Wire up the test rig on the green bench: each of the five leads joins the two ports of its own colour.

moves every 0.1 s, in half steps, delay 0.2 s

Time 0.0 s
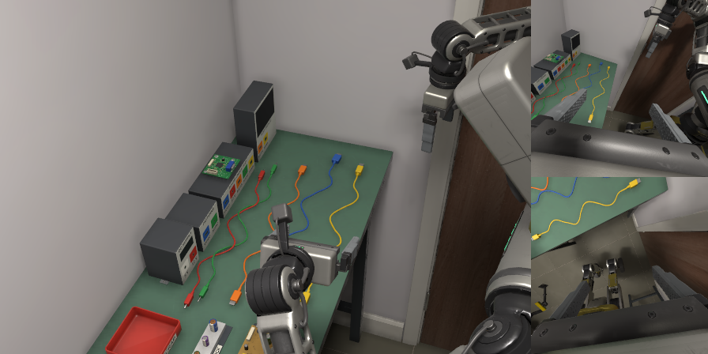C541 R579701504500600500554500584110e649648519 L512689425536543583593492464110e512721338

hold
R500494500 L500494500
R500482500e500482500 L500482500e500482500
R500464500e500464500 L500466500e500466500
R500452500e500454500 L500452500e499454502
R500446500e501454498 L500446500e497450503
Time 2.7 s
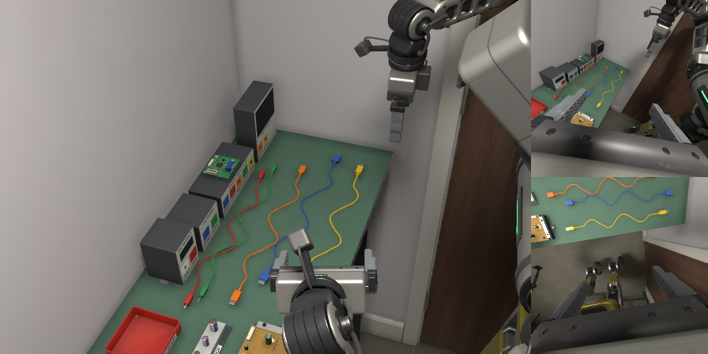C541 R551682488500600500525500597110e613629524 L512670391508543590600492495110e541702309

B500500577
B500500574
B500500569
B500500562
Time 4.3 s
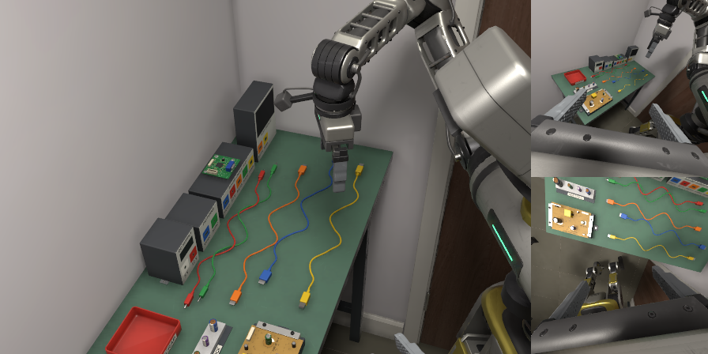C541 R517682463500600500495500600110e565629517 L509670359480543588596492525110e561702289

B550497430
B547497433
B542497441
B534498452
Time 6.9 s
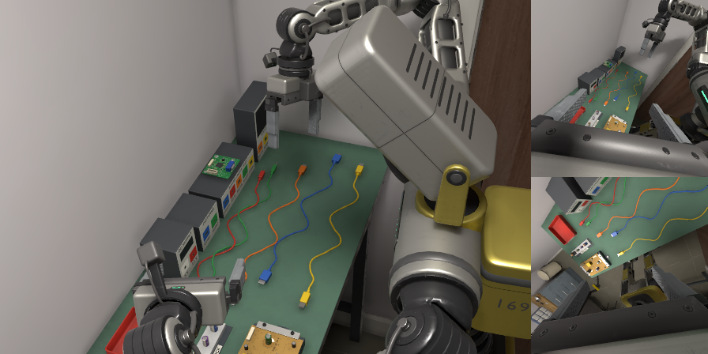C541 R502686486490590458577534553110e576634530 L466670395510543590599492493110e493702312

R454502514434588481500e532532517
R451502526434586477500e528534515
R454504536437580475500e523534513
R458508542441572475500e524532511
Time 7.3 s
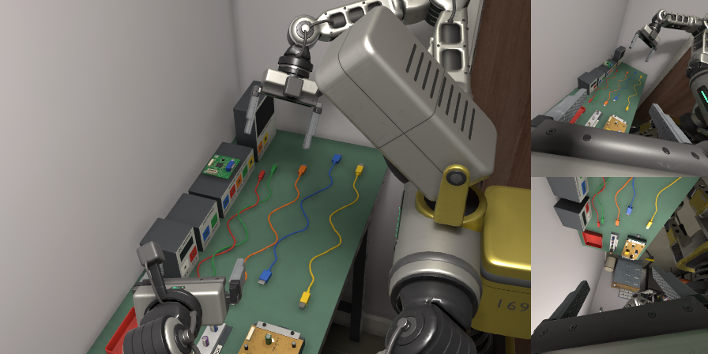C541 R492687489464565433593528477110e583641534 L466670395510543590599492493110e493702312

R464512544448562478500e518528509
R471514540456550481500
R479512533467538485500
R488508521480524490500
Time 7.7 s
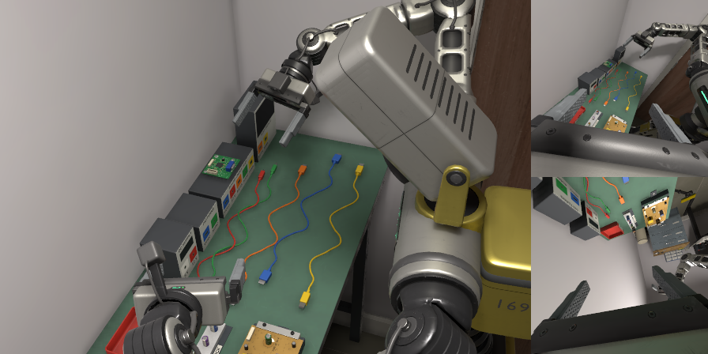C541 R484689498441546433573494432110e587648536 L466670395510543590599492493110e492702312

R496506509491510495500
R499502502
hold
hold
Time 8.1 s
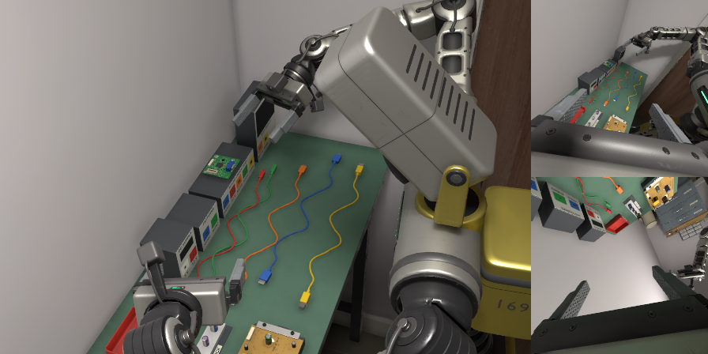C541 R483690501436542436564484425110e588649536 L466670395510543590599492493110e492702312

hold
R497498501500502500500
R493498502496508500500
R486496503489514500500
R480494507483520500500
R475490510477524498500
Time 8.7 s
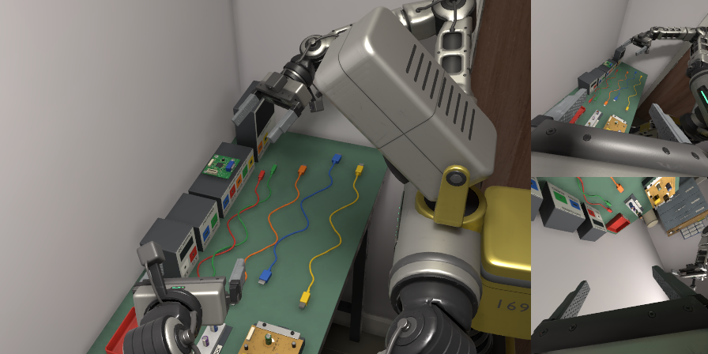C541 R481690502433541438561482423110e588650536 L466670395510543590599492493110e492702312

R469488514473530498500e505530510
R465488519467536498500e508538512
R465490523458542497500e505538510
R466492527453544495500e503538510
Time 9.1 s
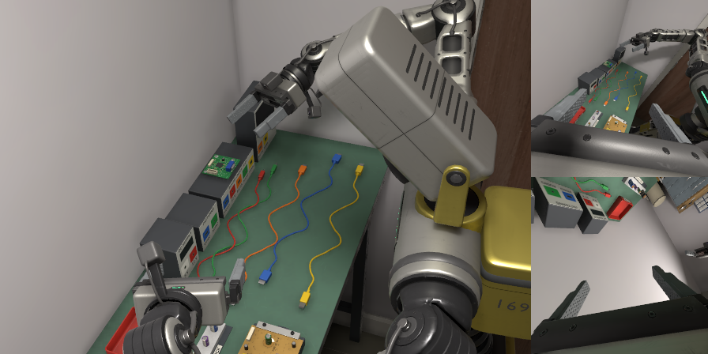C541 R475688504422531446545467417110e589656538 L466670395510543590599492493110e493702312

R467494530449546493500e503542510
R470502533443548491500
R473506537437550491500
R479514539433552489500
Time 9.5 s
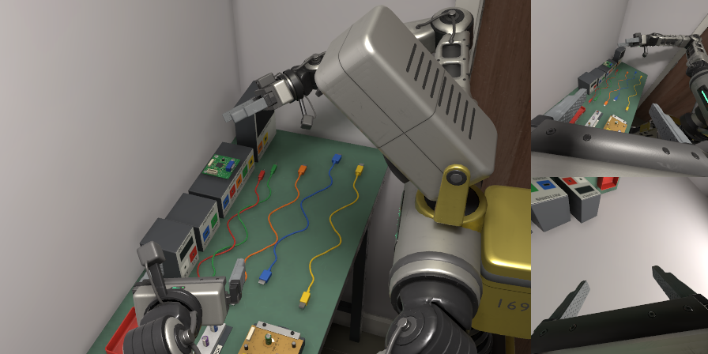C541 R468687510408518466515436425110e589664540 L466670395510543590599492493110e493702312

R486524535432552489500
R493532534428552487500
R500540532424554486500
R508550529419554482500
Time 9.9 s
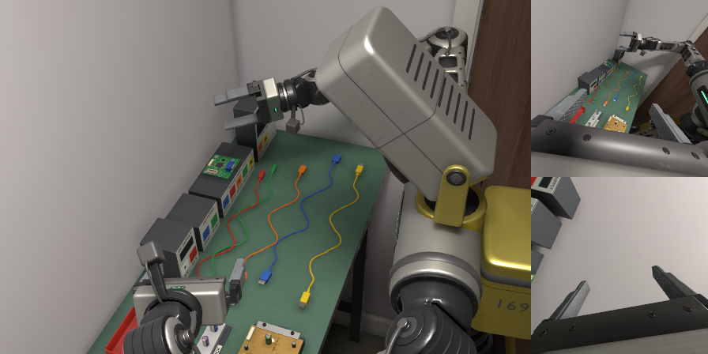C541 R464690518401516494487407467110e587676542 L466670395510543590599492493110e493702312

R516554525415556480500
R525558525412560479500
R533560519412562479500e478524500
R538556513416562478500e482512502
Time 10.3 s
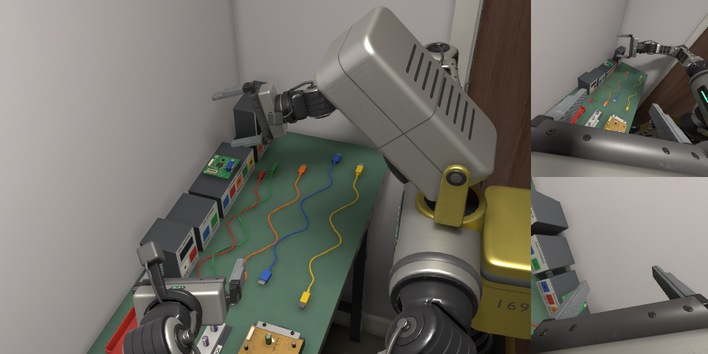C541 R467701524408534519474410535110e583685542 L466670395510543590599492493110e493702312

R540546507424558481500e487504501
R542540501433556480500e487502501
R542534497441552481500e485498501
R539526494449548482500e490496503
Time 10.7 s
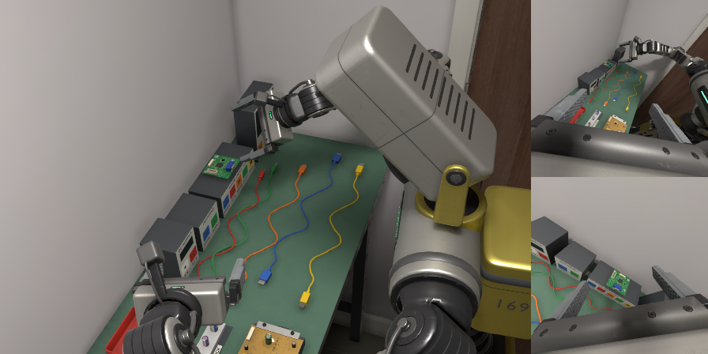C541 R475712526426562527492452588110e580686542 L466670395510543590599492493110e492702312

R540520492455544483500
R536516490463538484500
R530510490471530487500
R525508490478524489500e496496499
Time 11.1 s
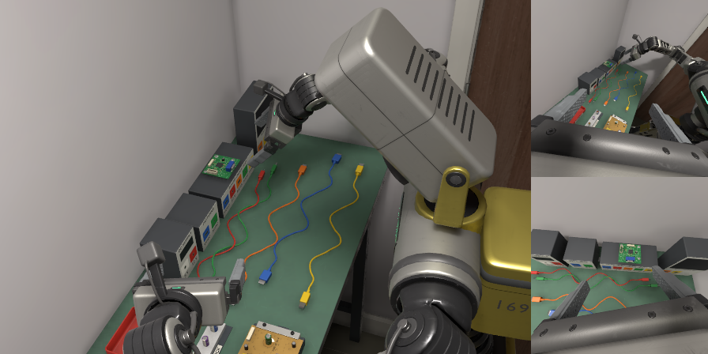C541 R484718524445580523521487597110e578686543 L466670395510543590599492493110e492702312

R520504493484518492500e498494499
R512504496490512494500e496492500
R504502500495506496500
hold
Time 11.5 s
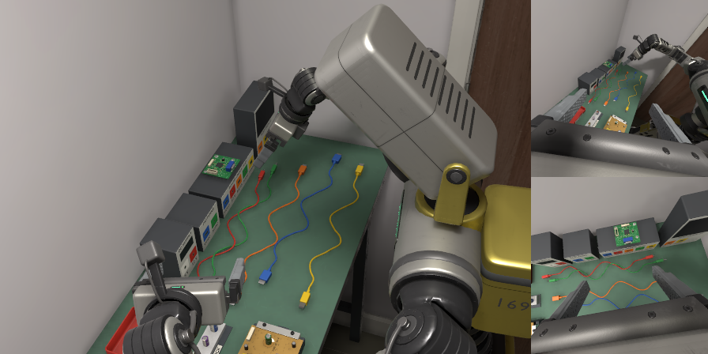C541 R489719522455587518537499593110e578685543 L466670395510543590599492493110e493702312

hold
hold
R500500500500500500460
R500500500500500500460
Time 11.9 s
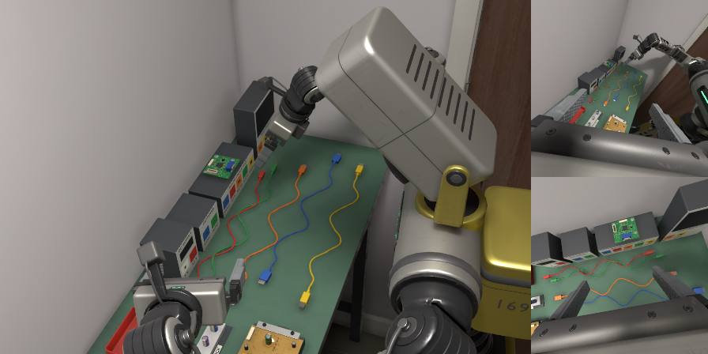C541 R489719522456588518538500592110e577685543 L466670395510543590599492493110e492702312

R500500500500500500460
hold
hold
hold
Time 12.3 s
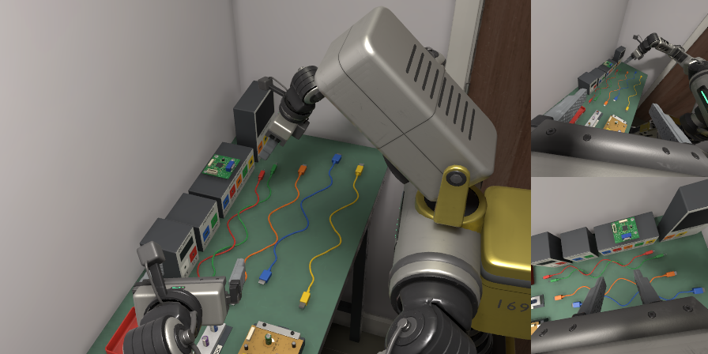C541 R489719522456588518538500592050e577685543 L466670395510543590599492493110e492702312

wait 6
R495506492500494500500
R488510480499486497497
R480516469498478495500
R471522459498472493500
R468526451499468491500
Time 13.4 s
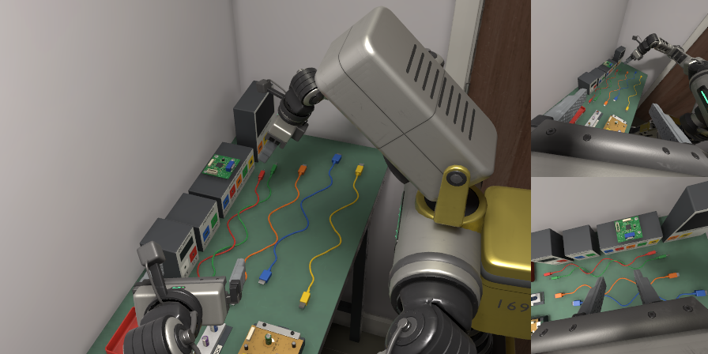C541 R487721520456589515532500595047e574687543 L466670395510543590599492493110e492702312

R466528448499464491497
R465528446499464491500
R465530446499464491500
R465528448501462492500
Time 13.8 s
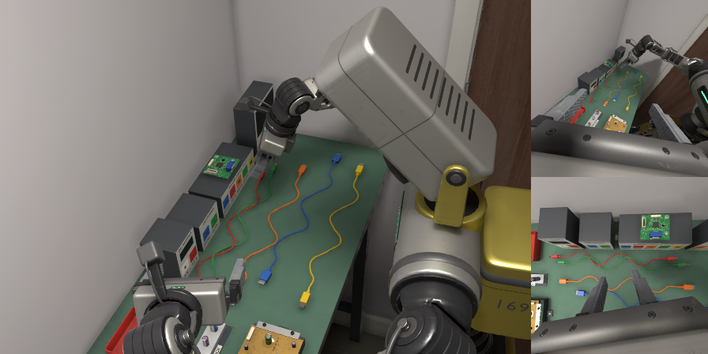C541 R480726509459591503507500600044e562696540 L466670395510543590599492493110e492702312

R466528448501462492495
R466528448501464492500
R466528448502464490500
R466528448504464491500
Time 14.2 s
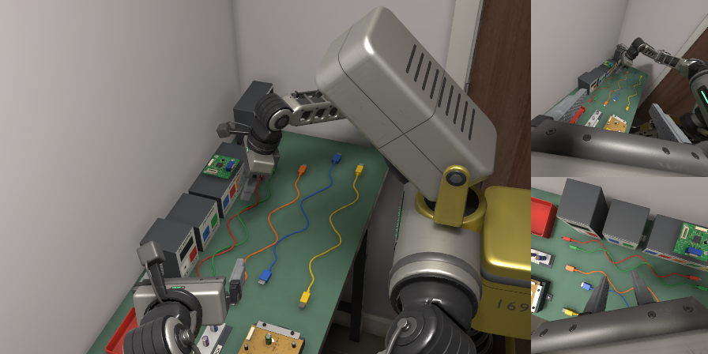C541 R472733497466594493479500598039e550702535 L466670395510543590599492493110e492702312

R468528449503464493496
R468528451505464493500
R468528451505464493500
R466528450505464493500
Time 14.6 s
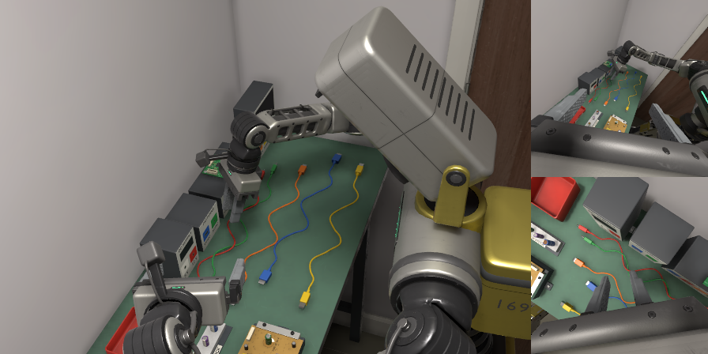C541 R465739486476596487453500588035e537705528 L466670395510543590599492493110e492702312

R468528451505462493496
R468528451507462494500
R468528451507464494500
R465526452508464495500
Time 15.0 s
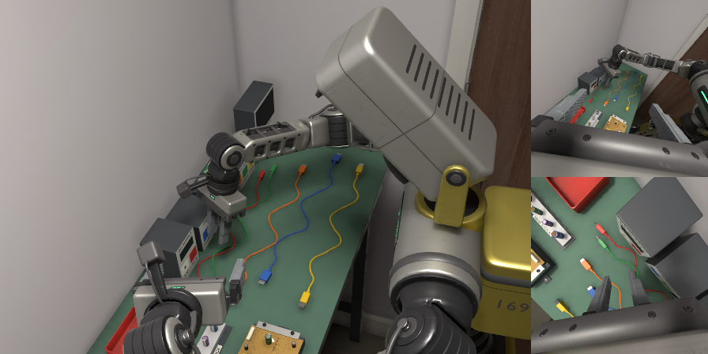C541 R458745476485598485430500572031e525707519 L466670395510543590599492493110e492702312

R465526452508464497500
R464528450508464497500
R464528450508464497497
R467522457507470498500
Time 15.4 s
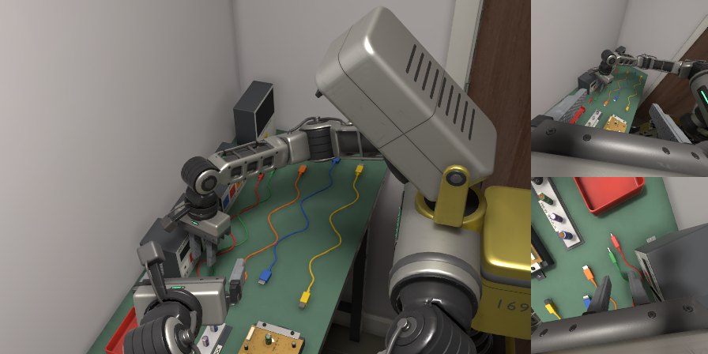C541 R450751465493599488413500550031e514706507 L466670395510543590599492493110e492702312

R476516467505480498500
R488510482503490499500
hold
hold
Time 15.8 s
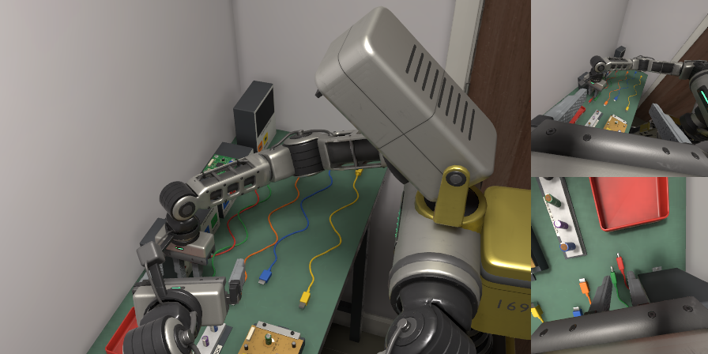C541 R444756456498600492405500532028e508704496 L466670395510543590599492493110e492702312

hold
hold
hold
hold
R495528496503500499492
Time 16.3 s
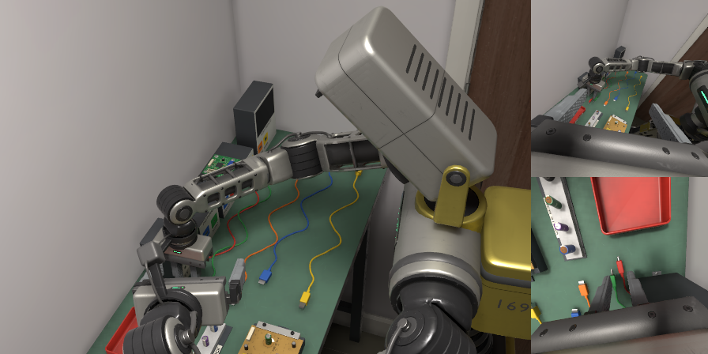C541 R444756456497600492405500532028e508704497 L466670395510543590599492493110e492702312

R490554492504500500490
R493560491
R495548496503500499500
R500528500
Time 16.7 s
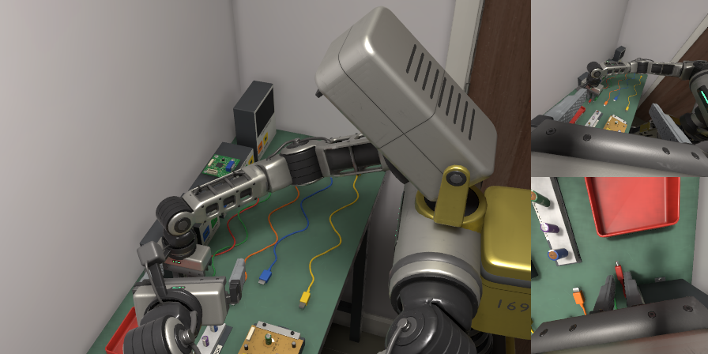C541 R443765455498600494405500531018e508707492 L465670395510543590599492493110e492702312

R500508500
hold
R500502500500500500482
hold
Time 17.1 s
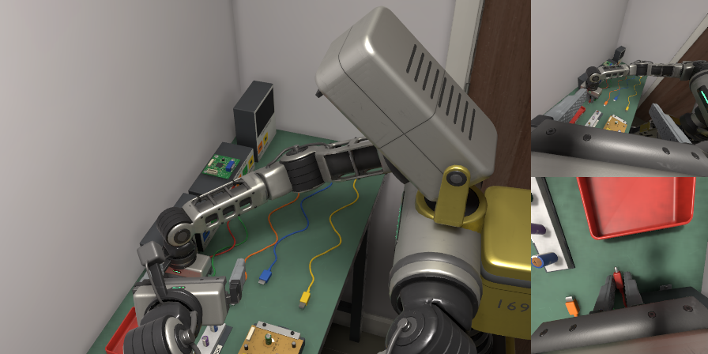C541 R442768455498600494405500532018e508708491 L466670395510543590599492493110e492702312

hold
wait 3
R500474500500502500500
R500448500500506500500
R502442507500518500500e500474523
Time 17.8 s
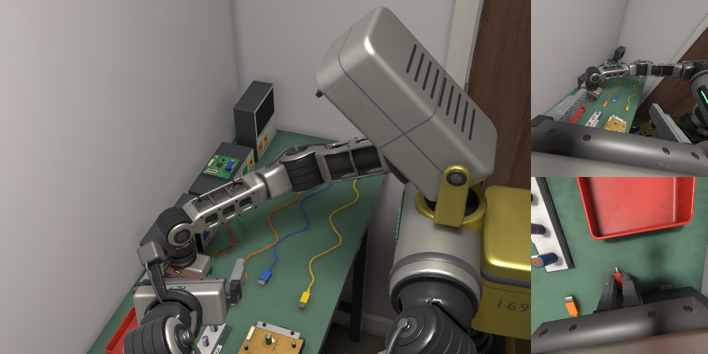C541 R443768455498600495405500532011e508708491 L466670395510543590599492493110e492702312

R506456513500530500500
R505466515500536500500
R508474514498536499500
R509476514498536499500
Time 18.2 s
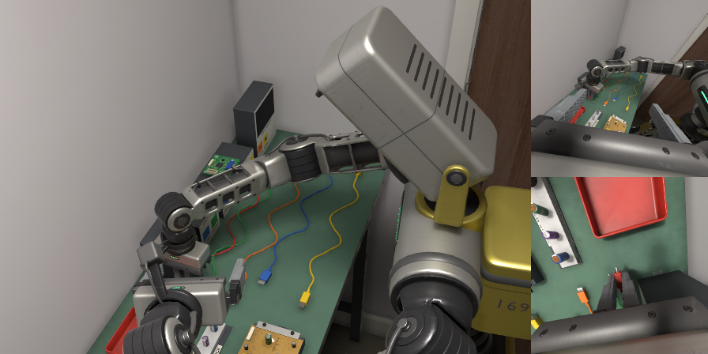C541 R443757457497600495411500547011e508704496 L466670395510543590599492493110e493702312

R511482517500538500500
R514488520500538500500
R517494522500536500500
R519498522500536500500
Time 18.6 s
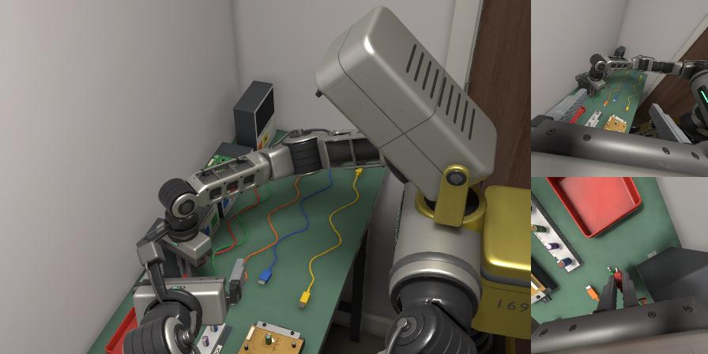C541 R445752460495600495428500569011e510704500 L466670395510543590599492493110e493702312

R521498523500538500500
R521500523500538500500
R518498524500536500500
R521498523501536498500
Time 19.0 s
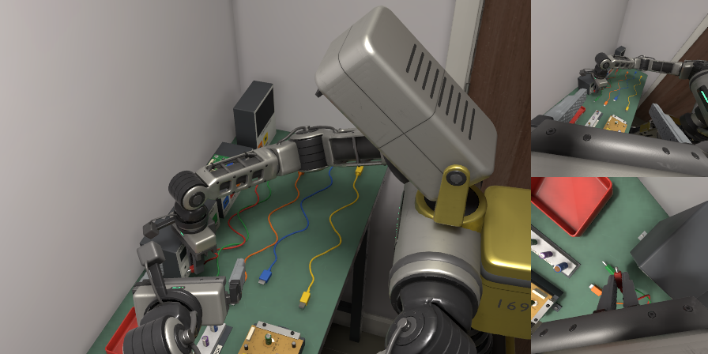C541 R450751465494600497450500587011e514707505 L466670395510543590599492493110e493702312

R521498523501536498500
R518500524500536500500
R519500522500538500500
R517502522500538500500
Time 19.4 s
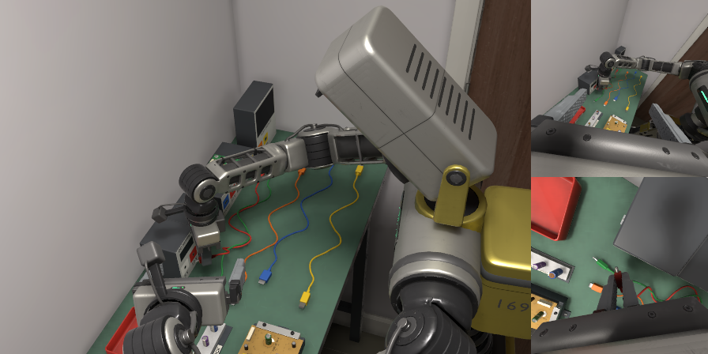C541 R454751470494600499476500597011e518709509 L466670395510543590599492493110e493702312

R512506520500536500500
R501516513500536500500
R493522508500536500500
R490528505500536500500
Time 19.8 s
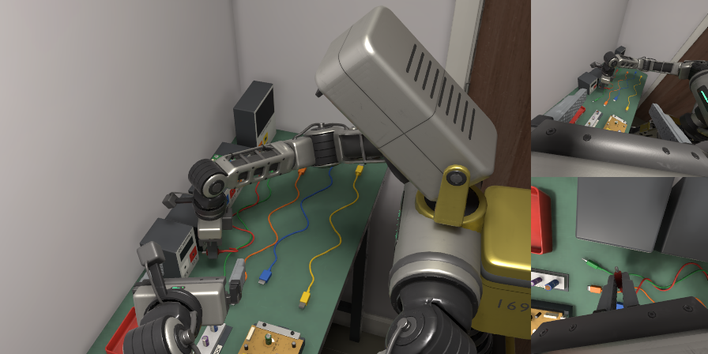C541 R457752475493600500504500600011e521711511 L466670395510543590599492493110e493702312

R487526506500536500500
R484524507501530503500
R484520507501520503500e494500493
R490512505500510500500
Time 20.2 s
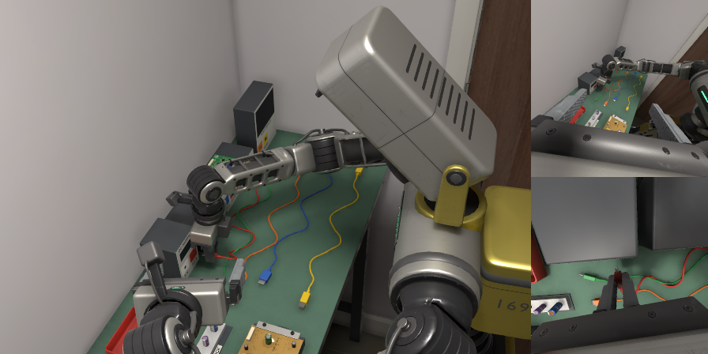C541 R454757476494600502530500595011e521714509 L466670395510543590599492493110e493702312

hold
hold
hold
hold
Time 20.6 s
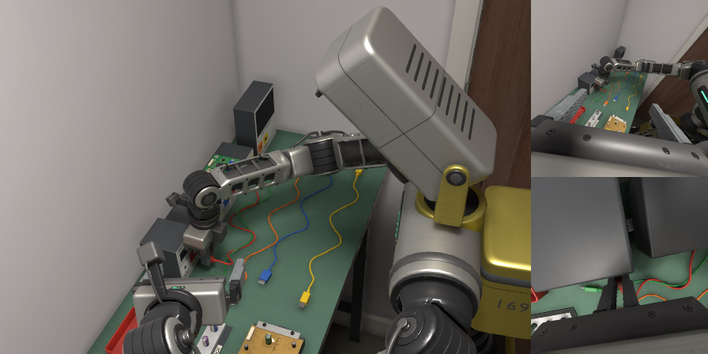C541 R453760477493600502537500593011e520713508 L466670395510543590599492493110e493702312

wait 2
R497500501
R494500504500502500500
R492498505
R492498505
R490500503
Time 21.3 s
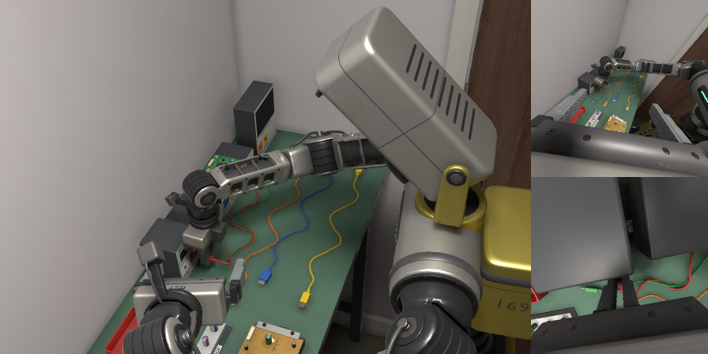C541 R452760477494600503537500593011e520713508 L466670395510543590599492493110e493702312

R490500503
R490500505
R490500505
R487500506
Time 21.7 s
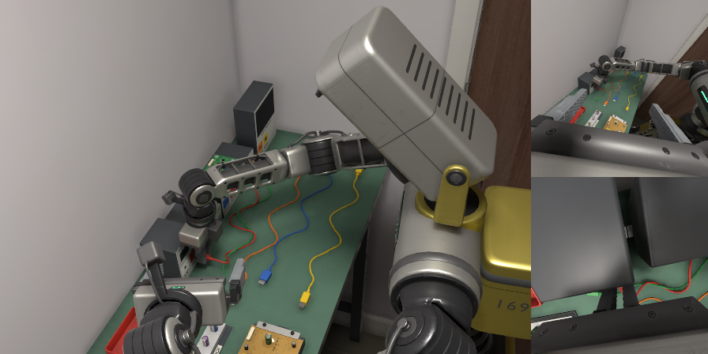C541 R450759478494600503537500593011e518712507 L466670395510543590599492493110e493702312

R484500507
R484500509
R481500510
R478500513
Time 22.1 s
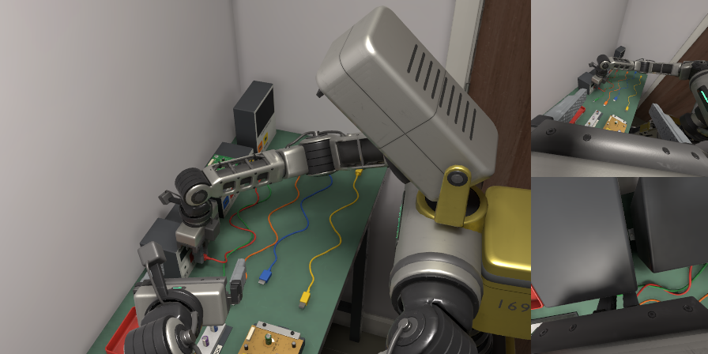C541 R449759478495600502537500593011e517712506 L466670395510543590599492493110e493702312

R478500513
R478500513
R473500515502502505500
R497504501500500500500
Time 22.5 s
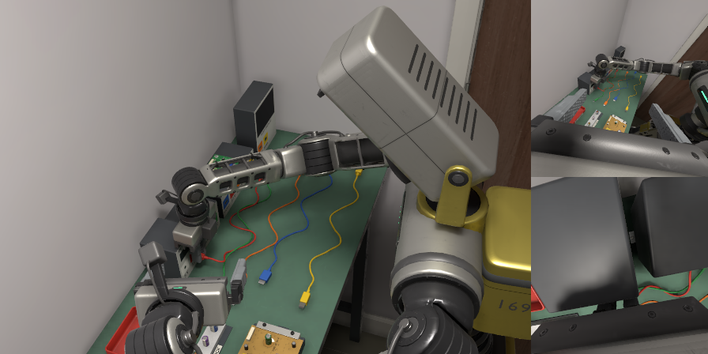C541 R448759479496600502537500593011e516711505 L466670395509543590599492493110e493702312

hold
hold
hold
hold
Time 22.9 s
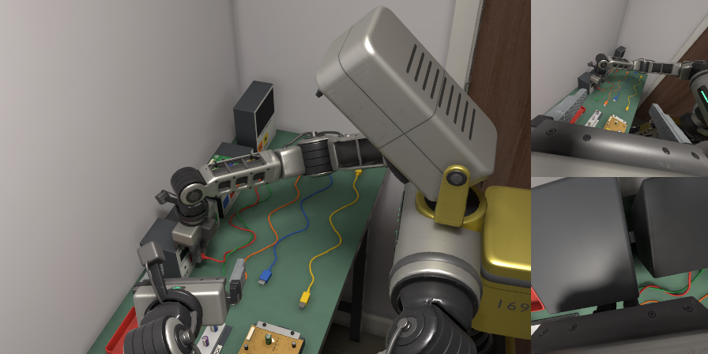C541 R448759479496600502537500593011e516711505 L466670395510543590599492493110e492702312

hold
R500504500
R505504498
hold
hold
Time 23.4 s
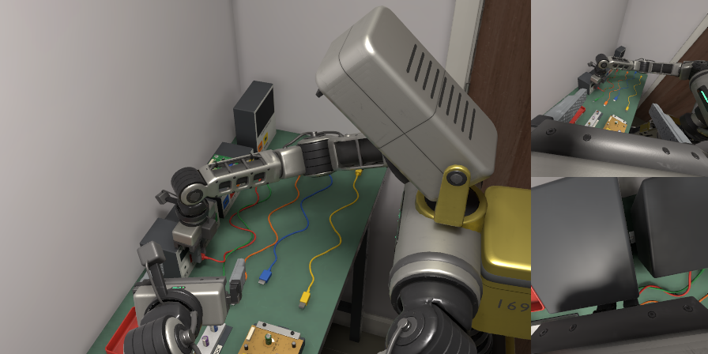C541 R448759479495600502537500593011e517711505 L466670395510543590599492493110e493702312

hold
R500500500500500500500
hold
hold
hold
R500500500500500500511
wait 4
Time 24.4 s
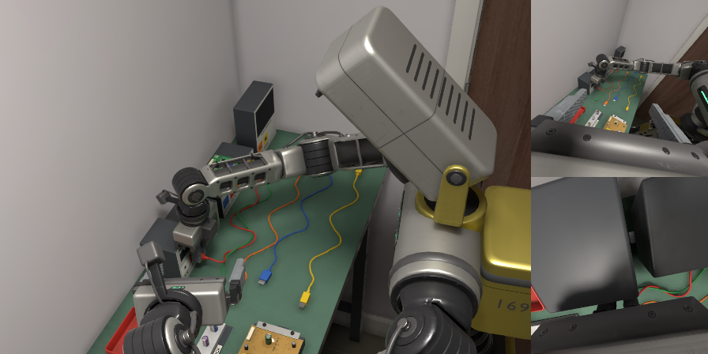C541 R447760479495600502537500593015e517711505 L466670395510543590599492493110e493702312

hold
R503498499
R510482495499506497500
R521462495499514497500
R527460508500522500500
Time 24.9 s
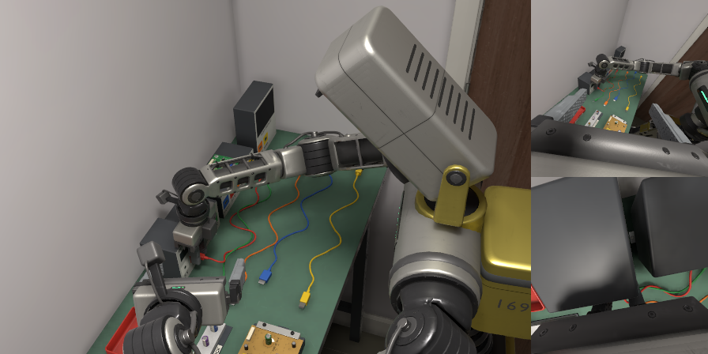C541 R448759478495600502538500593022e517711506 L466670395510543590599492493110e493702312

R532474527502530501500
R532488549501536498500
R529496563501536498500
R527500568500536500500
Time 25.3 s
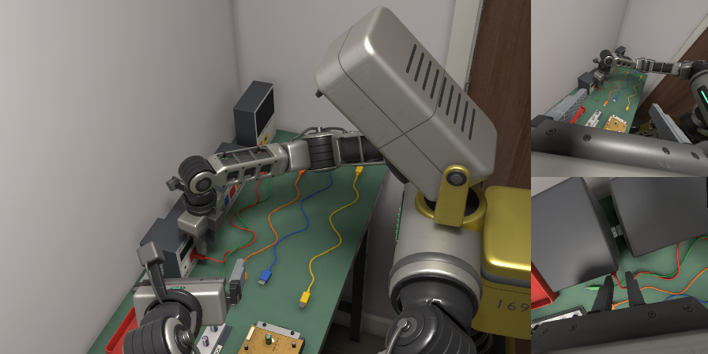C541 R454752482496600503554500584022e521712511 L466670395510543590599492493110e493702312

R527502568502536501503
R527502568502536501500
R525500568503536499500
R525500568501536498500
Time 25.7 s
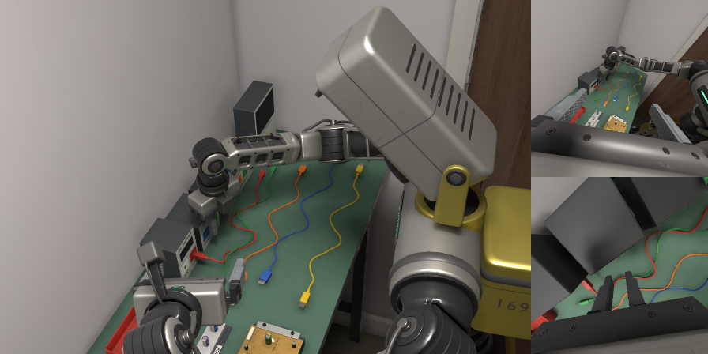C541 R460752497497600504575499566025e529713519 L466670395510543590599492493110e493702312

R528500567500536500500
R528500567502534501500e536492529
R527500568502534501500e532490527
R527502568503536499500e532492523
